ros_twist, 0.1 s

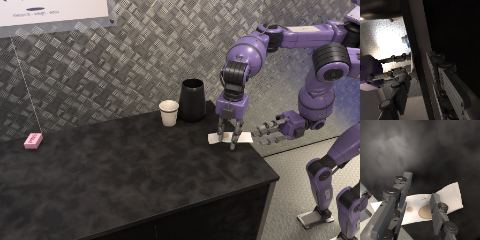R 737 -34 892, 0 0 -100, 70 -71 0, 38. L 579 -52 857, 100 0 0, 0 0 -100, 35. Camera 1194 672 1536, -30 -77 -57, -93 36 1

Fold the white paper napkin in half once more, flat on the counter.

right_twist: {linear: {x: -0.014, y: 0.014, z: -0.009}, angular: {x: 0.00, y: 0.00, z: 0.76}}
right_gripper: {position: 0.038}
left_twist: {linear: {x: 0.000, y: 0.000, z: 0.000}, angular: {x: 0.00, y: 0.00, z: 0.00}}
left_gripper: {position: 0.035}
